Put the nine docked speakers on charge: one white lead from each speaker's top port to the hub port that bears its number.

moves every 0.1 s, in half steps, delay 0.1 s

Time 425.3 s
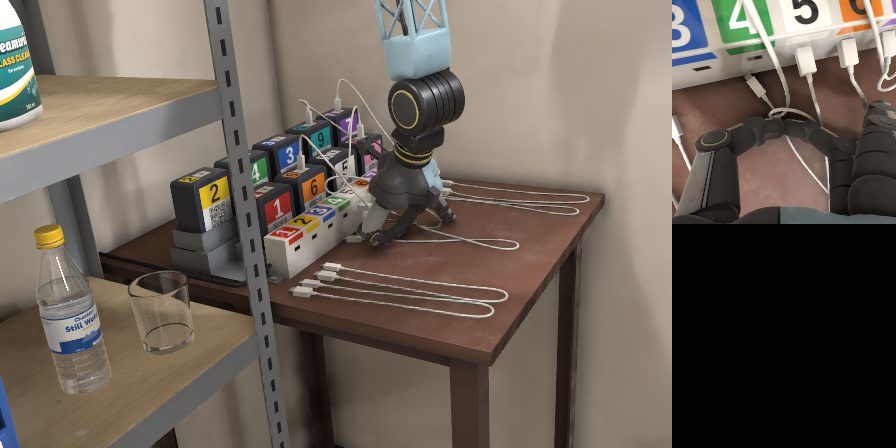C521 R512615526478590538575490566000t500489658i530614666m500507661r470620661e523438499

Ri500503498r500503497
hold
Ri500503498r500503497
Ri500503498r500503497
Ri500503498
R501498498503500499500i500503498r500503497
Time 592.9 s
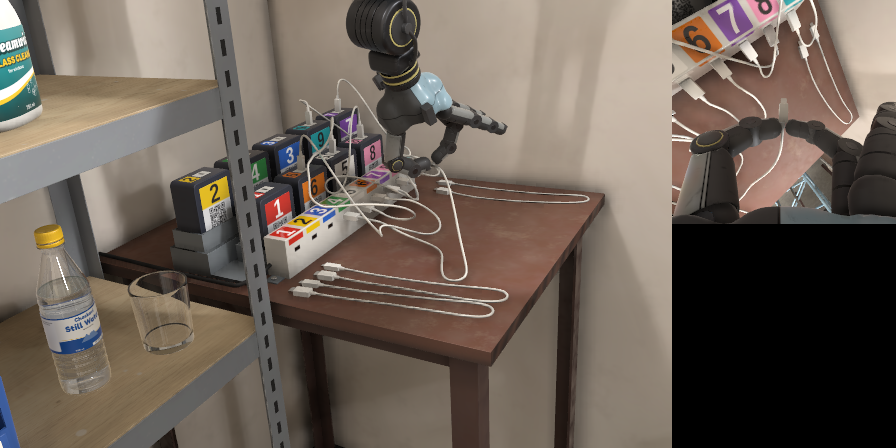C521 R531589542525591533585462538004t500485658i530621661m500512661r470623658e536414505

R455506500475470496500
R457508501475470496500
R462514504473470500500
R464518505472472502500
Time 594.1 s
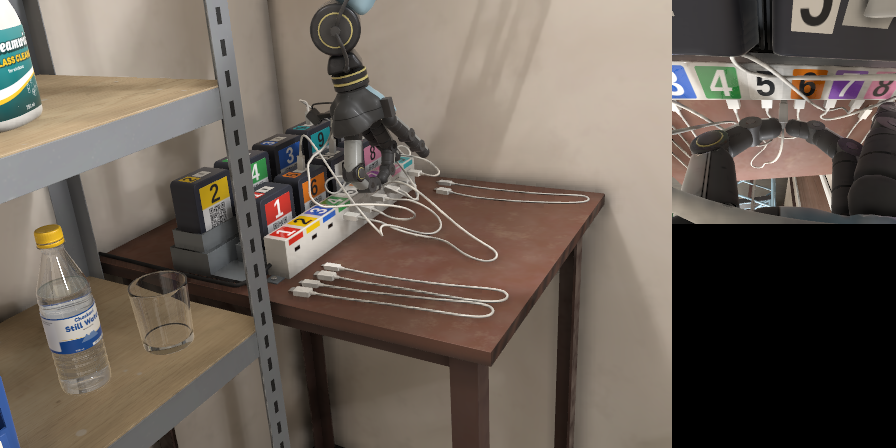C521 R509598545518598500552490585004t500485658i530621661m500512661r470623658e563436532

R487488512504500513500
R488490510504500515500e507478499
R491494504504500513500e504478497
R494498504505498512500
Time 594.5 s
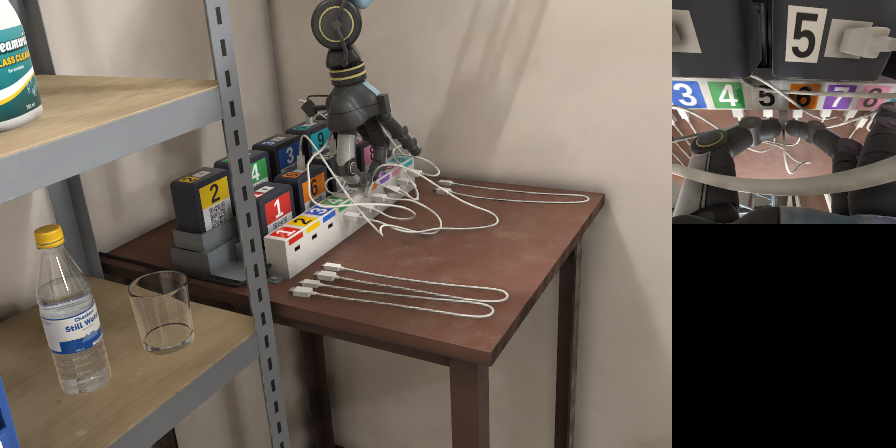C521 R506596547510599502553493585004t500485658i530621661m500512661r470623658e565433532

hold
R499498502
R504492497
R511482492
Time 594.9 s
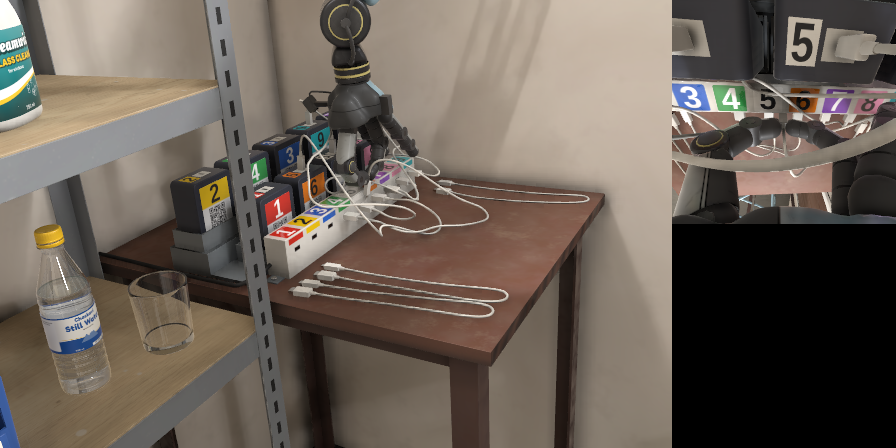C521 R505596547505600504552493585004t500485658i530621661m500512661r470623658e565431532

R513468488502492496500
R510460489504484491500
R502458492506474487500
R497464492508468484500
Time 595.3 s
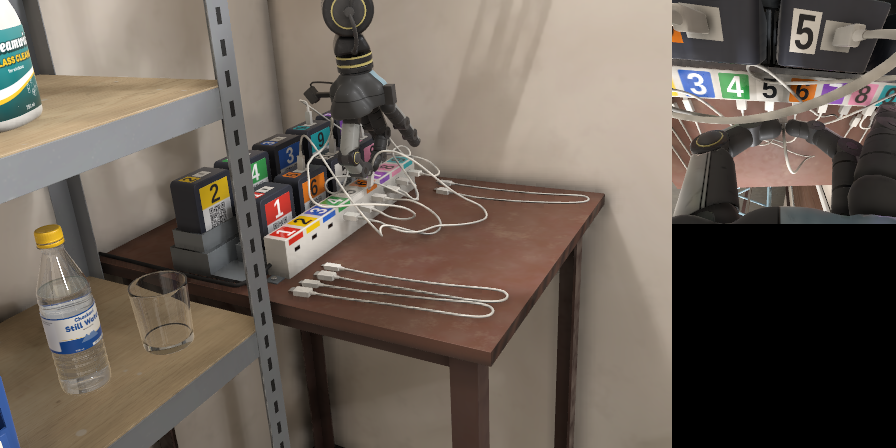C521 R507589546508599507546490588004t500485658i530621661m500512661r470623658e564424529

R495464493509464482500
R495464493509464482500
R494462495507464481500
R494462495504464482500
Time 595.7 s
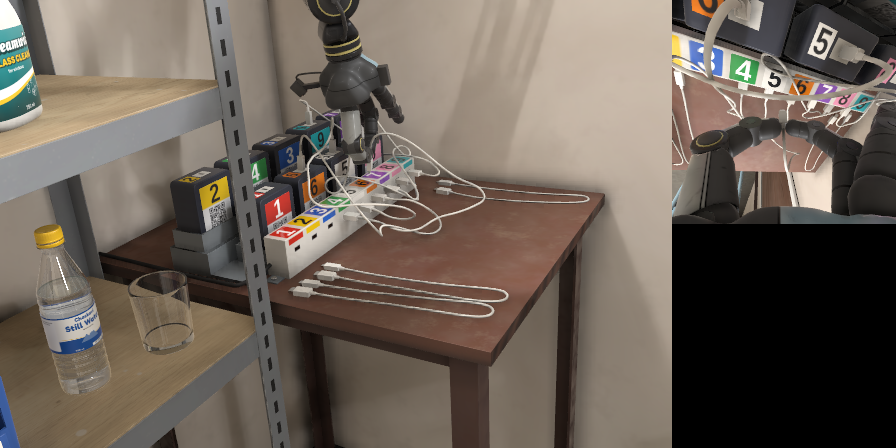C521 R506583544516598515524481595004t500485658i530621661m500512661r470623658e559419525

R494462495504464482500
R494462495502464483500
R494462495502464483500
R495462493500464482500
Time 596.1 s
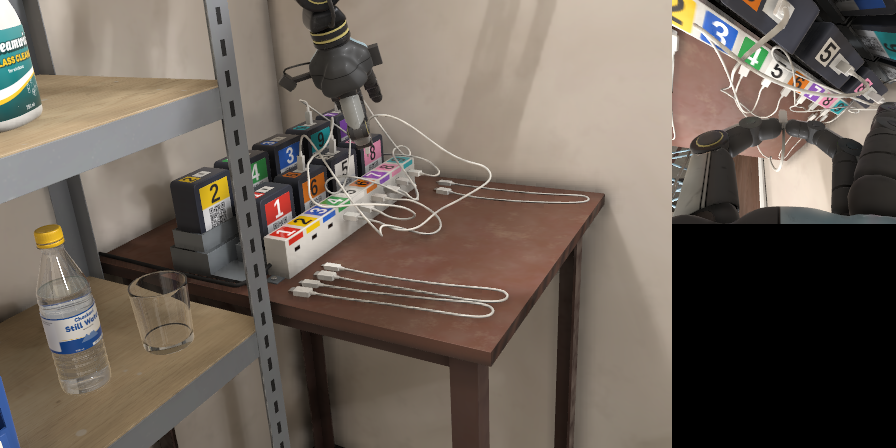C521 R505575544522595523497477597004t500485658i530621661m500512661r470623658e556415521

R494462495499464484500
R492460494498464486500e491476482
R489462495496462487500e493478483
R482466491494462486500
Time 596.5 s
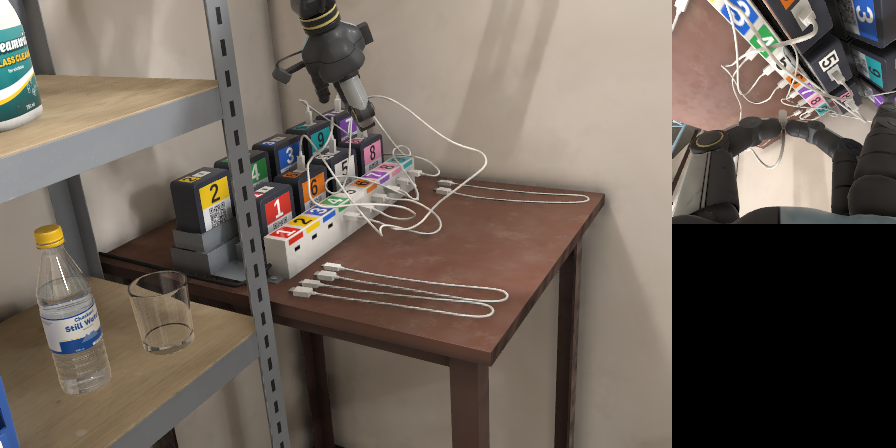C521 R504566542526592529466480592004t500485658i530621661m500512661r470623658e554409517

R476472490493462487500
R470478488493462487500
R466484488491462491500
R464490487490464493500
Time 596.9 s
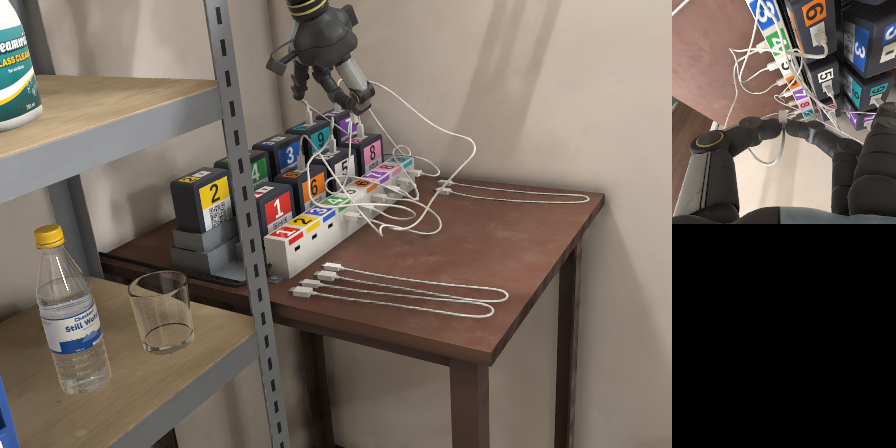C521 R499561540526591532441489580004t500485658i530621661m500512661r470623658e553407515

R463494488489464495500
R465494489489464495500
R477496493493476496500
hold
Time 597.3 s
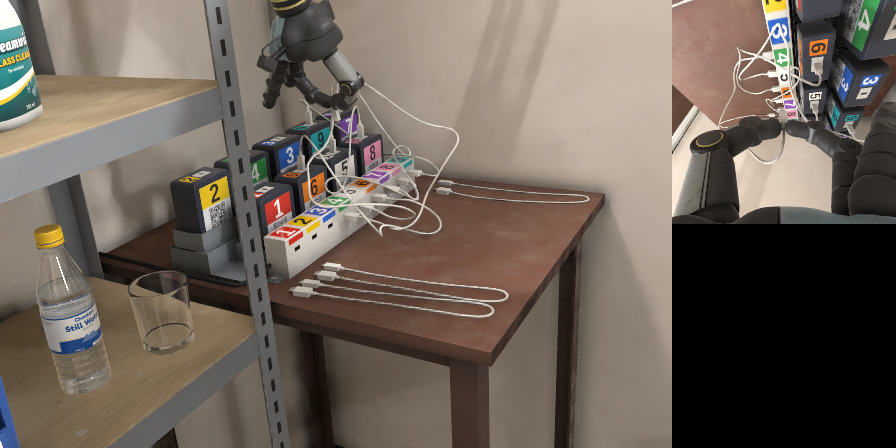C521 R492559538522592531423497563004t500485658i530621661m500512661r470623658e552409516

hold
hold
hold
hold
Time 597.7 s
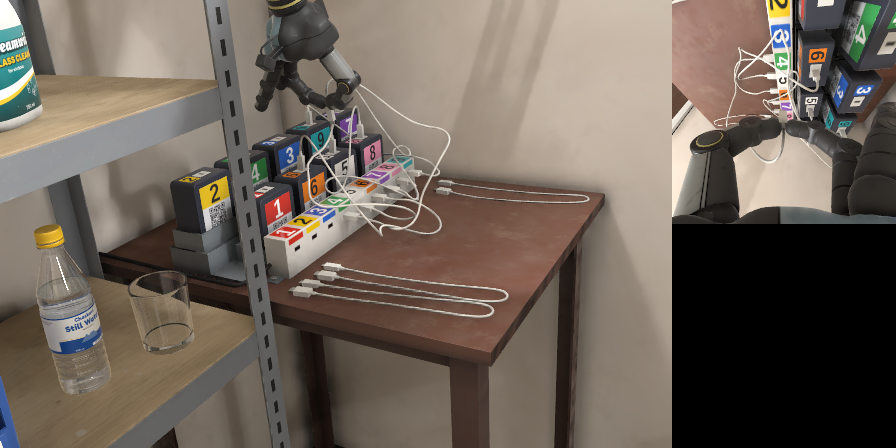C521 R491559538522592531422497562004t500485658i530621661m500512661r470623658e552409516

R483496494496486500500
R460494487492476498500
R428490475493480496500
R402490472
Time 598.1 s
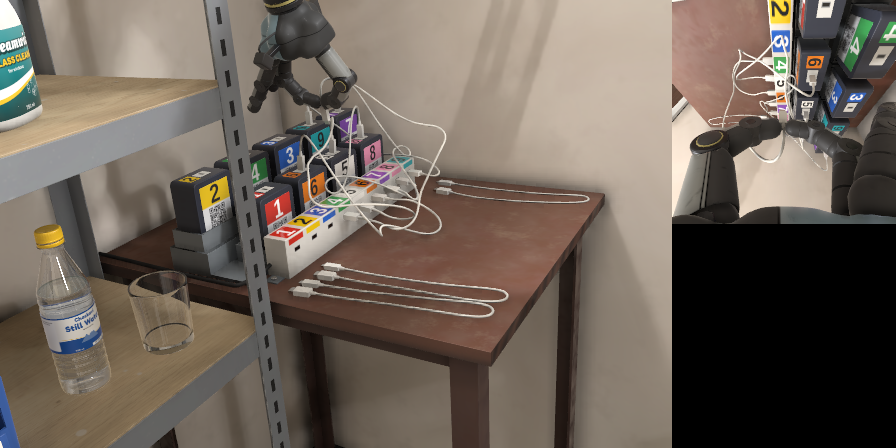C521 R486558536519593530416500554004t500485658i530621661m500512661r470623659e551411516

R387498480
R389510498
R399526523
R413538539
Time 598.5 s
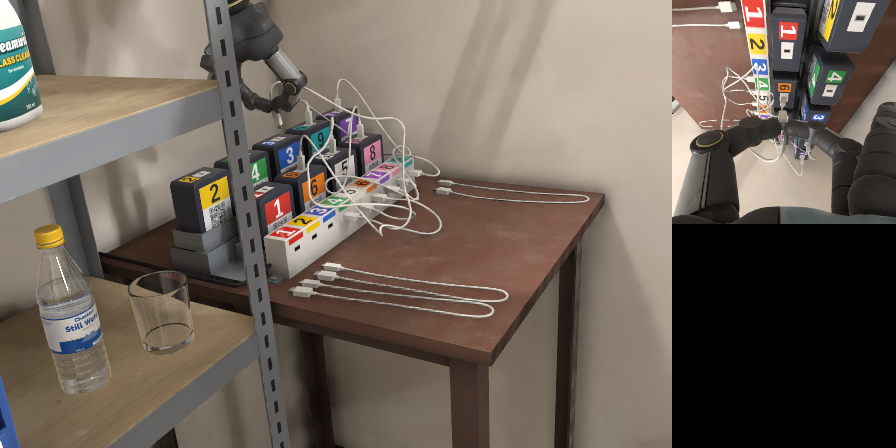C521 R464559533520593529415502553004t500485658i530621661m500512661r470623659e538423511

R441546538
R466542523
R487526512
hold
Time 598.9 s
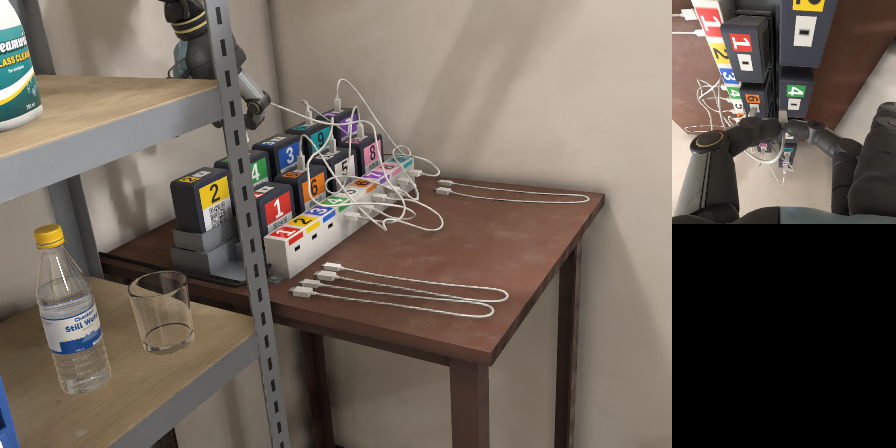C521 R453567539520593529415502553004t500485658i530621661m500512661r470623659e533436510

hold
R502500501
hold
hold
